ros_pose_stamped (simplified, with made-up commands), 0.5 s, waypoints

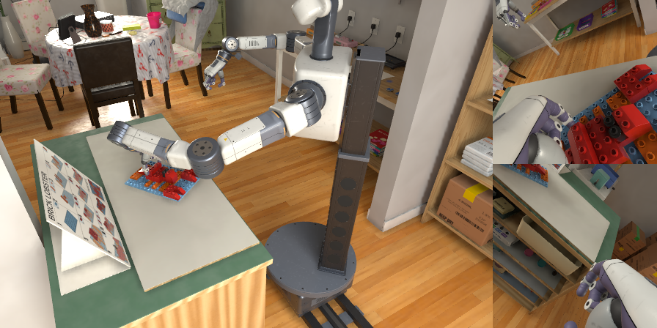R 562 -286 126, 0 0 -100, 64 77 0, 21, tips 17 22 107, 17 72 108, 6 44 74, -10 40 66, -21 39 60. L 599 294 63, 0 0 -100, 14 99 0, 39, tips 15 -9 125, 15 -82 125, 6 -45 62, -10 -43 56, -22 -42 51. Base. Camera -60 1284 888, 23 -78 -58, -96 -28 -1
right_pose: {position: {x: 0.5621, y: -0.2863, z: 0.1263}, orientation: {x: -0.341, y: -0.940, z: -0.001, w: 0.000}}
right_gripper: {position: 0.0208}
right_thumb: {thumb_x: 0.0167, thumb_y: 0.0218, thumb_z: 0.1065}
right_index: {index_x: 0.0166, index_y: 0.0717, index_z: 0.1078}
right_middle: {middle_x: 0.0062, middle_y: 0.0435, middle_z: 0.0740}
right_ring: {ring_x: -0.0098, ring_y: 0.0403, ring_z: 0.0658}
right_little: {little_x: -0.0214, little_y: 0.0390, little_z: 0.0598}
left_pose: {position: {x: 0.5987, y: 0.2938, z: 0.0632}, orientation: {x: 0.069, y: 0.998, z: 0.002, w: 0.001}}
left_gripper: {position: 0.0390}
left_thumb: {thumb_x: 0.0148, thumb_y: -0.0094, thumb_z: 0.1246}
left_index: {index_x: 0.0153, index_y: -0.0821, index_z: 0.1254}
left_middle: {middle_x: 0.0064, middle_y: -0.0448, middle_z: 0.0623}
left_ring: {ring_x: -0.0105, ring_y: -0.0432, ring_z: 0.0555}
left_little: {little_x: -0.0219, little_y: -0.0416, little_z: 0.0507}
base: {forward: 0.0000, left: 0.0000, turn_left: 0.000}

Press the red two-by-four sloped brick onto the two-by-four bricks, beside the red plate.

right_pose: {position: {x: 0.5625, y: -0.2856, z: 0.1264}, orientation: {x: -0.344, y: -0.939, z: -0.001, w: 0.001}}
right_gripper: {position: 0.0213}
right_thumb: {thumb_x: 0.0167, thumb_y: 0.0211, thumb_z: 0.1066}
right_index: {index_x: 0.0161, index_y: 0.0721, index_z: 0.1074}
right_middle: {middle_x: 0.0062, middle_y: 0.0437, middle_z: 0.0738}
right_ring: {ring_x: -0.0099, ring_y: 0.0405, ring_z: 0.0654}
right_little: {little_x: -0.0212, little_y: 0.0390, little_z: 0.0598}
left_pose: {position: {x: 0.5985, y: 0.2940, z: 0.0496}, orientation: {x: 0.069, y: 0.998, z: 0.003, w: 0.001}}
left_gripper: {position: 0.0236}
left_thumb: {thumb_x: 0.0178, thumb_y: -0.0379, thumb_z: 0.1201}
left_index: {index_x: 0.0173, index_y: -0.0556, index_z: 0.1208}
left_middle: {middle_x: 0.0064, middle_y: -0.0448, middle_z: 0.0622}
left_ring: {ring_x: -0.0102, ring_y: -0.0427, ring_z: 0.0556}
left_little: {little_x: -0.0211, little_y: -0.0406, little_z: 0.0513}
base: {forward: -0.0001, left: 0.0000, turn_left: 0.000}
